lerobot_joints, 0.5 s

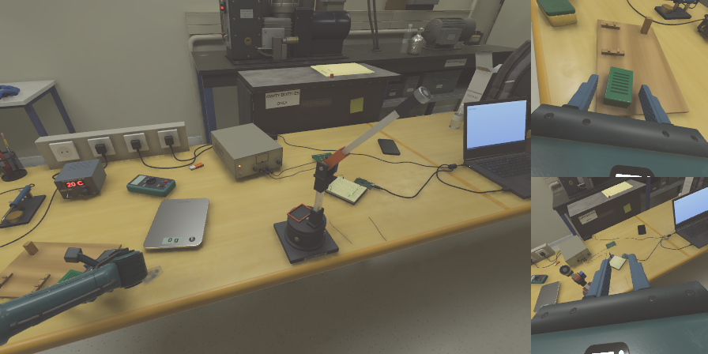R joints 68 79 -22 125 -112 79 39, 460 -359 1293, 93 1 -38, 1 -100 0, 29. L joints 38 48 -67 84 4 -99 -61, 462 485 797, 16 86 -48, 98 -19 -1, 66. Torso joints 407. Base. Head 3 34. Camera 117 5 1353, 82 4 -56, 5 -100 0
{"right_j1.pos": 68.0, "right_j2.pos": 79.0, "right_j3.pos": -21.9, "right_j4.pos": 125.0, "right_j5.pos": -111.5, "right_j6.pos": 79.0, "right_j7.pos": 38.8, "right_grip.pos": 26, "left_j1.pos": 38.2, "left_j2.pos": 48.4, "left_j3.pos": -67.5, "left_j4.pos": 83.9, "left_j5.pos": 4.5, "left_j6.pos": -99.3, "left_j7.pos": -60.6, "left_grip.pos": 60, "t1.pos": 407.0, "forward.pos": 0.0, "left.pos": 0.0, "turn_left.pos": 0.0, "pan.pos": 3.0, "tilt.pos": 34.4}

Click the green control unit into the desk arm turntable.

{"right_j1.pos": 68.0, "right_j2.pos": 79.0, "right_j3.pos": -21.9, "right_j4.pos": 125.0, "right_j5.pos": -111.6, "right_j6.pos": 79.0, "right_j7.pos": 38.8, "right_grip.pos": 26, "left_j1.pos": 38.2, "left_j2.pos": 48.4, "left_j3.pos": -67.5, "left_j4.pos": 83.8, "left_j5.pos": 4.5, "left_j6.pos": -99.3, "left_j7.pos": -60.6, "left_grip.pos": 27, "t1.pos": 407.0, "forward.pos": 0.0, "left.pos": 0.0, "turn_left.pos": 0.0, "pan.pos": 2.9, "tilt.pos": 34.4}
